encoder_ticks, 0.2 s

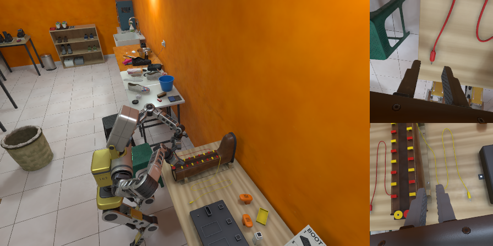R joints 147 38 -118 129 -87 61 77, 411 -99 299, 60 13 -79, 21 -98 0, 16. L joints 108 42 -123 93 -65 82 43, 415 234 88, -31 0 -95, 2 -100 -1, 34. Torso joints 332. Base. Camera 240 -953 1286, 18 77 -61, 97 -24 -1
3716,2480,705,3512,1055,2742,2921,16,3277,2531,645,3112,1314,2980,2538,34,332,0,0,2048

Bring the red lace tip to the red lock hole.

3716,2479,705,3511,1055,2742,2920,16,3263,2526,645,3100,1324,2983,2533,34,332,0,0,2048
